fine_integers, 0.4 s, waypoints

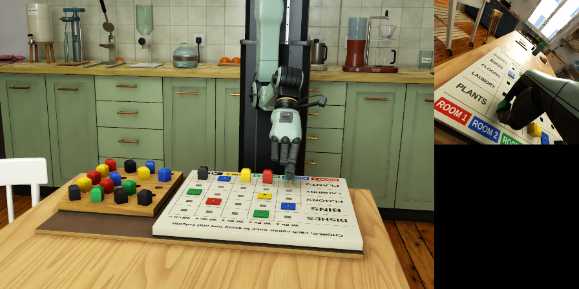R 497 128 70, 2 0 -100, 100 5 2, 10, tips 19 35 148, 21 74 150, 8 54 75, -14 51 68. Camera 1775 248 463, -94 -23 -25, -24 97 1
49740,12840,7014,21510,22695,154,989,1932,3507,14821,2099,7384,15001,831,5428,7549,-1353,5142,6759

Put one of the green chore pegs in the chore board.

49773,12854,6069,21507,22695,166,0,2126,4961,14432,2322,5969,14575,828,5429,7539,-1348,5058,6813
